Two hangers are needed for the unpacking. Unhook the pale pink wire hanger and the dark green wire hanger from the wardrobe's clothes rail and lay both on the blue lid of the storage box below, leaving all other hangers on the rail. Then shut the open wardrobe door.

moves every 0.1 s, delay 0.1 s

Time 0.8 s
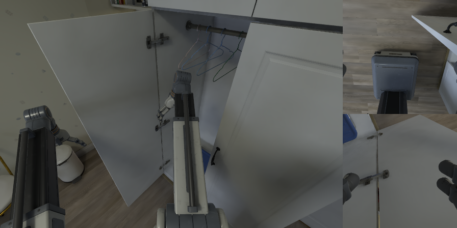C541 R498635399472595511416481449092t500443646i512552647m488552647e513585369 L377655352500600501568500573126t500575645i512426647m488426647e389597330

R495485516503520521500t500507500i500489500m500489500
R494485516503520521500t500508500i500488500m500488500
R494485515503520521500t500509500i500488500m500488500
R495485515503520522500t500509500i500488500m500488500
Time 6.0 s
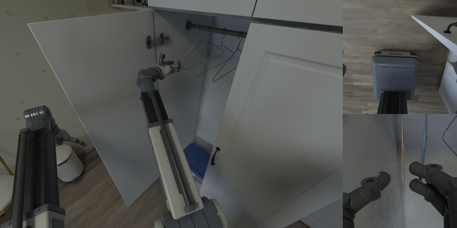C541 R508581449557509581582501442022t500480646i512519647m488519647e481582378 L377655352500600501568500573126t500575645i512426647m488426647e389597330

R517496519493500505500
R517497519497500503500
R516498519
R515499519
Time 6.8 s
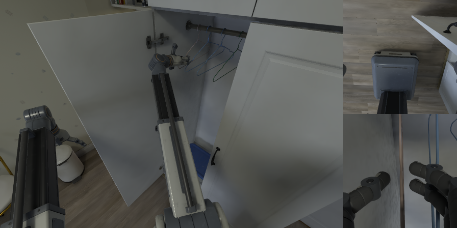C541 R520580465557519580581501442022t500480646i512519647m488519647e490577392 L377655352500600501568500573126t500575645i512426647m488426647e389597330

R513498511
R512498509
R509498505
R505498503
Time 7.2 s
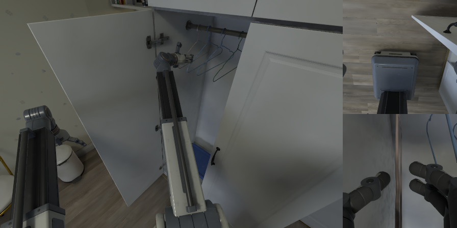C541 R526580470557519580581501442022t500480646i512519647m488519647e495577398 L377655352500600501568500573126t500575645i512426647m488426647e389597330

hold
R501498499
Rt500504500i500496500m500496500
Rt500505500i500495500m500495500
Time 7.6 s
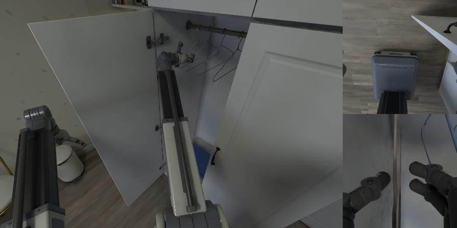C541 R527580471557519580581501442022t500480646i512519647m488519647e495577399 L377655352500600501568500573126t500575645i512426647m488426647e389597330

Rt500505500
Rt500505500i500495500m500495500
Rt500505500i500495500m500495500
Rt500505500i500495500m500495500
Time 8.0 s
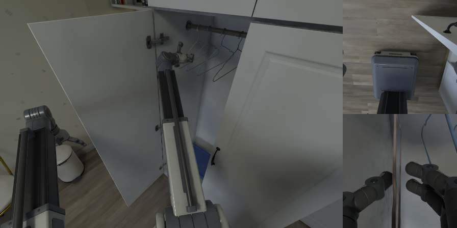C541 R527580471557519580581501442012t500485646i512514647m488514647e495577399 L377655352500600501568500573126t500575645i512426647m488426647e389597330

Rt500505500i500495500m500495500
Rt500505500i500495500m500495500
Rt500505500i500495500m500495500
Rt500501499i500499499m500499499
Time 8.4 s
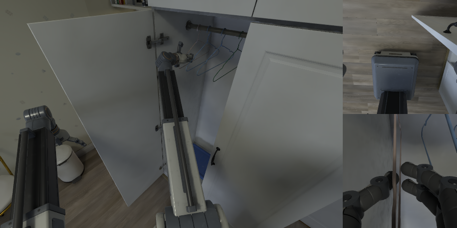C541 R527580471557519580581501442000t500492646i512508647m488508647e495577399 L377655352500600501568500573126t500575645i512426647m488426647e389597330

Rt500506497i500495498m500495498
Rt500511495i500491496m500491496
Rt500514493i500489495m500489495
Rt500510496i500492497m500492497
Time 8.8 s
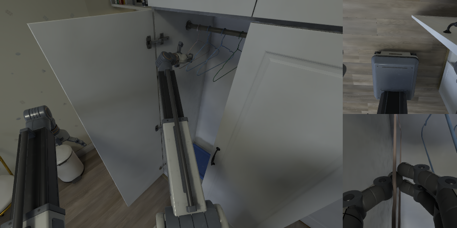C541 R527580471557519580581501442000t500496644i512505645m488505645e495577399 L377655352500600501568500573126t500575645i512426647m488426647e389597330

Rt500502499i500498499m500498499
Rt500499501i500500501m500500501
R501498499502500499500
R502497500504500497500
R503495501507500495500t500502499
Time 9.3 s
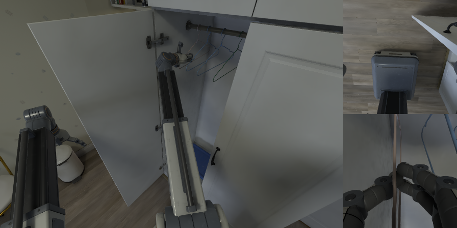C541 R527580471557517580581501442000t500495645i512505646m488505646e495577399 L377655352500600501568500573126t500575645i512426647m488426647e389597330

R503493501509500493500i500498499m500498499
R504493502511501492500
R504492502512500492500
R504492502512500492500
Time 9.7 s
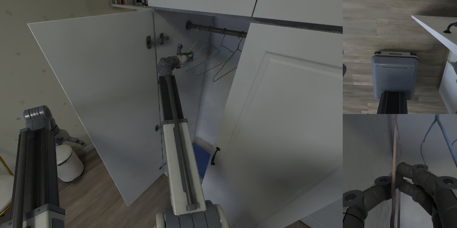C541 R528578473559501581581501441000t500496645i512504646m488504646e496583399 L377655352500600501568500573126t500575645i512426647m488426647e389597330

R503491502511500493500
R502490502508500494500
R502488501506500496500
R502487500504500497500t500504499i500497499m500497499
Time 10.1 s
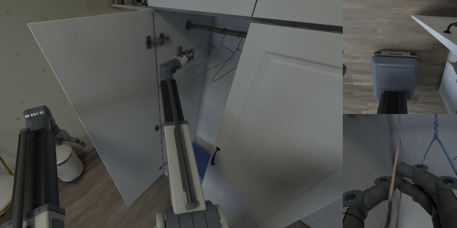C541 R529573474558484580581501442000t500495645i512504646m488504646e497589401 L377655352500600501568500573126t500575645i512426647m488426647e389597330

R501488500t500507497i500495498m500495498
R501490500502500499500t500505498i500496498m500496498
R501492499t500505498m500496498
hold
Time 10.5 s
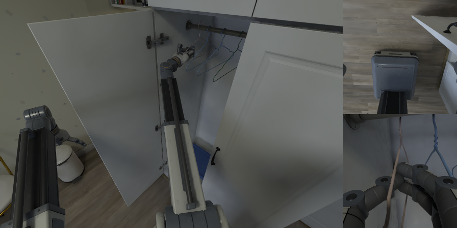C541 R530570475557480580581501442000t500496645i512504646m488504646e498588402 L377655352500600501568500573126t500575645i512426647m488426647e389597330

hold
hold
hold
hold
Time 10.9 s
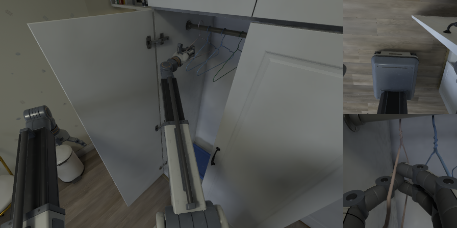C541 R530570475557480580581501442000t500496645i512504646m488504646e498588402 L377655352500600501568500573126t500575645i512426647m488426647e389597330

R499497498
hold
hold
hold
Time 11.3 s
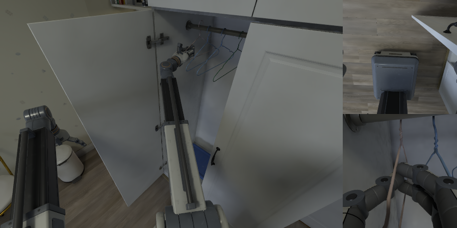C541 R530570475557480580581501442000t500496645i512504646m488504646e498588402 L377655352500600501568500573126t500575645i512426647m488426647e389597330

R500499497
R500498497
R500496498
R502493501
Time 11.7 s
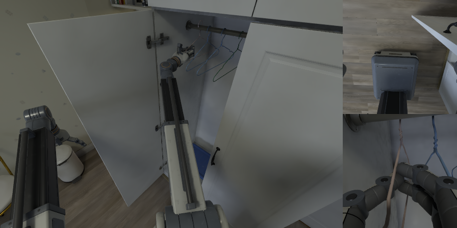C541 R529570475557480580581501442000t500496645i512504646m488504646e497588402 L377655352500600501568500573126t500575645i512426647m488426647e389597330

R505490503
R508488506
R509490508
R510493509
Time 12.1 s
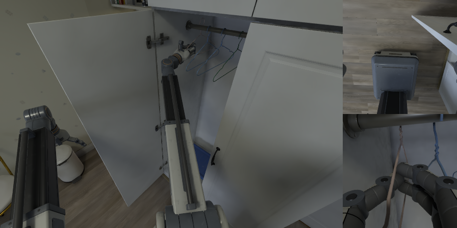C541 R531566477557480580581501442000t500496645i512504646m488504646e499585404 L377655352500600501568500573126t500575645i512426647m488426647e389597330

R510499508
R509506507
R506515505
R504522502
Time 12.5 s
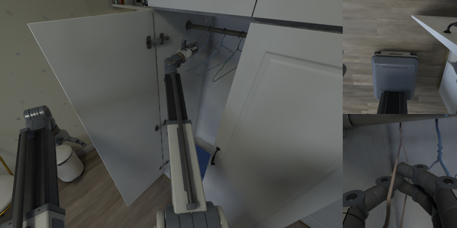C541 R535568481557480580581501442000t500496645i512504646m488504646e502585408 L377655352500600501568500573126t500575645i512426647m488426647e389597330

R502527499
R501531498
R500536498
R500541498
